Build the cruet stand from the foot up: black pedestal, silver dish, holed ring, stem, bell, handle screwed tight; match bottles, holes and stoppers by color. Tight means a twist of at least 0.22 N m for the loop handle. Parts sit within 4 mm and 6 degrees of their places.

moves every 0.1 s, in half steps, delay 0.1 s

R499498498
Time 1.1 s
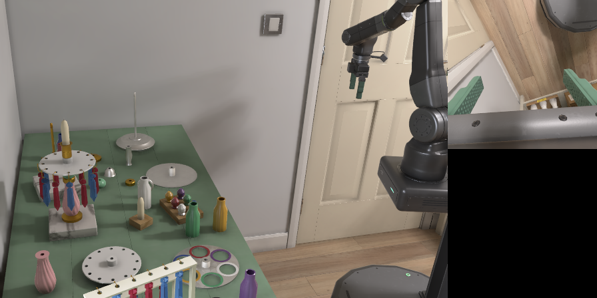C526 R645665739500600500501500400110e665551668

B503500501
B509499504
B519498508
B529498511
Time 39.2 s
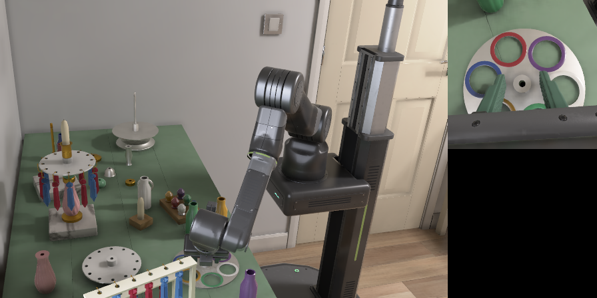C526 R504716522499582558600500501046e543599537

hold
hold
R501498504500500500460
R501498504500500500460
R502498501498500501460
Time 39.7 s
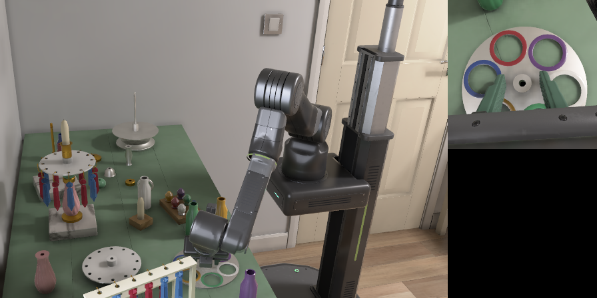C526 R504716523499582558600500501046e542599537

hold
R501498502500500500467
hold
hold
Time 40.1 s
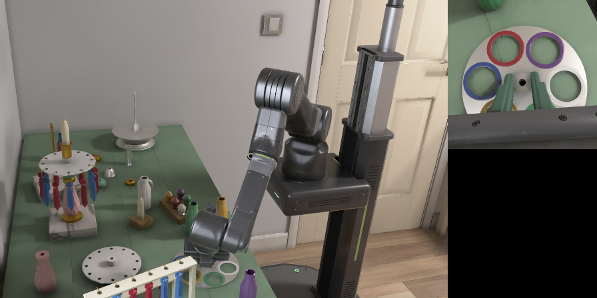C526 R504716522499582557600500501022e543599537

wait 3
R501490502
R501480504
R499460511
R495438518
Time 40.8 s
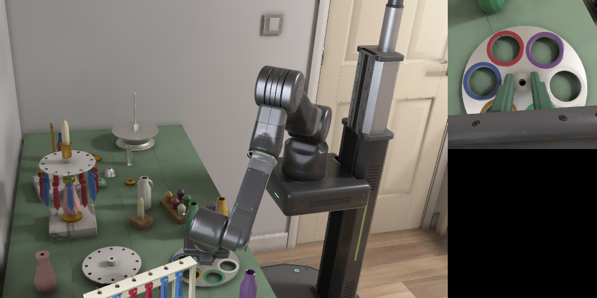C526 R504712523499582557600500501022e543596539

R491412528500502500500
R488396537
R484384544500502500500
R482378551
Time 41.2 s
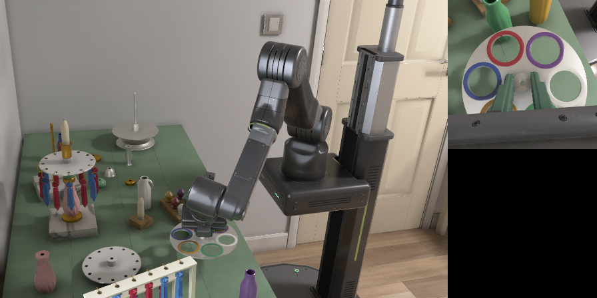C526 R501691530500582557600500500022e544581550

R480376554
R481378556502502499500
R478388561
R476402567501502502500
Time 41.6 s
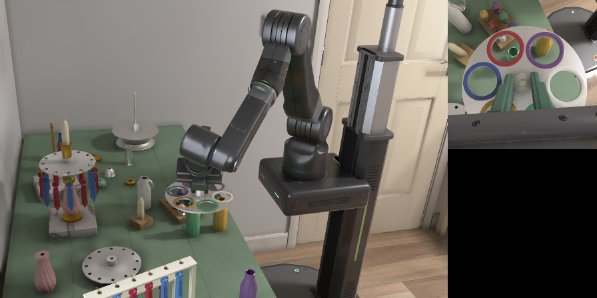C526 R496666542501582557600500499022e547567566

R472424581501502502500
R466446596502502499500
R457472610502502499500
R454488620500502500500
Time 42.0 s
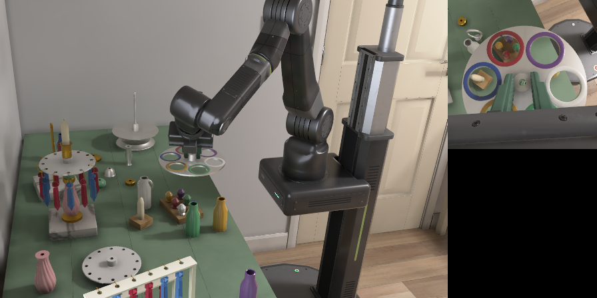C526 R489654562502582557600500497022e547558581

R454496626500502500500
R454498626501502502500
R454500626501502502500
R454498626
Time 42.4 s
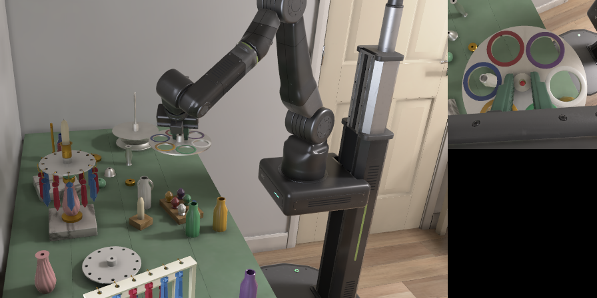C526 R478653589503582557600500495022e544555593

R452498627500502500500
R452498627
R451500625
R453500624502502501500
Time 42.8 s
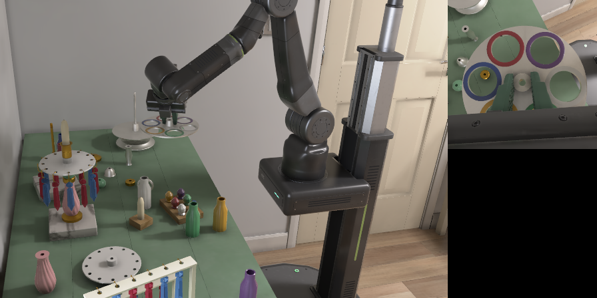C526 R468653616504582557600499494022e539554603

R453500624
R451498625
R451498625501502502500
R451500625
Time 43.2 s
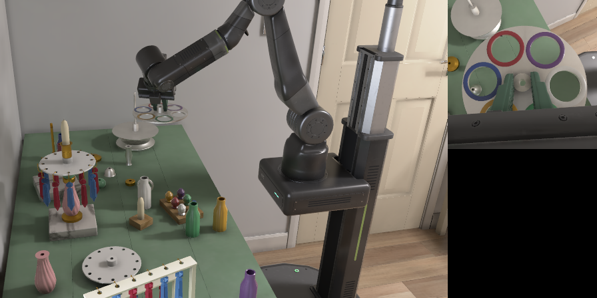C526 R458653643505582557600500492022e532556613

R451500625
R451498625500500500500
R457502615500502500500
R460508599
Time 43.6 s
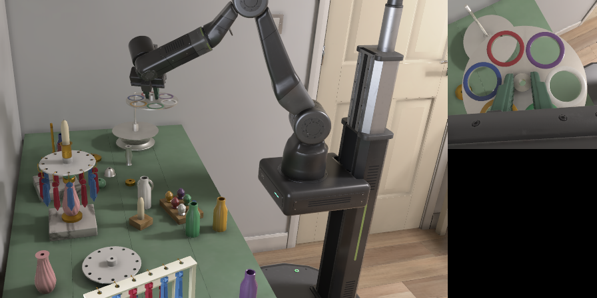C526 R447654670506582556600499491022e523560623

R468510574
R478510552502500501500
R489510526
R496508509
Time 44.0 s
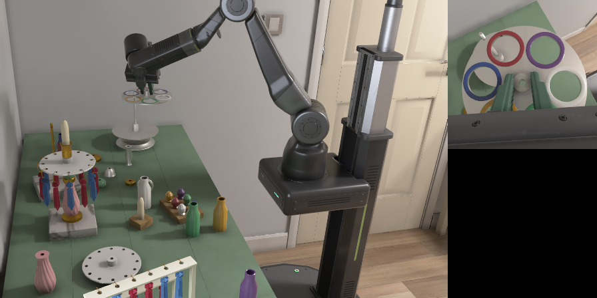C526 R442656682506582557600499491022e517564629

R500504500
hold
hold
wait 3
R503496495
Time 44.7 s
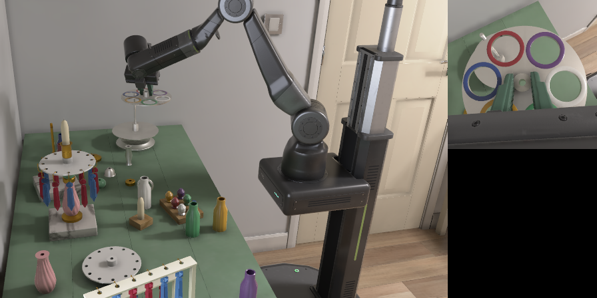C526 R442657682506582557600500491022e516565629

hold
hold
R503498497
hold
R502498499
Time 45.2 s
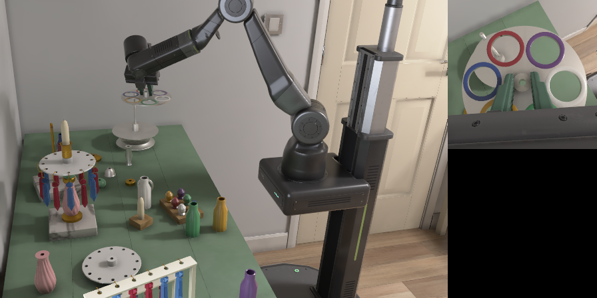C526 R442657682506582557600500491022e517565629

R498498507
R492498517
R484500532
R476500547
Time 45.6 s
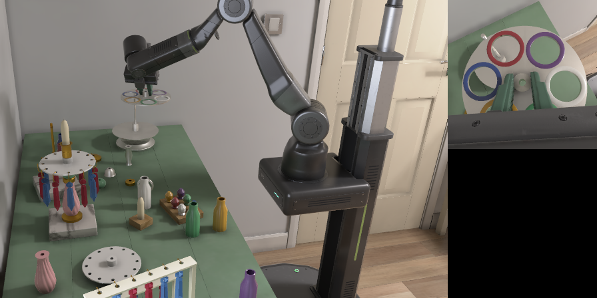C526 R441657684506582557600500491022e515566631

R469502557
R464502563
R463502565
R466502560501500502500
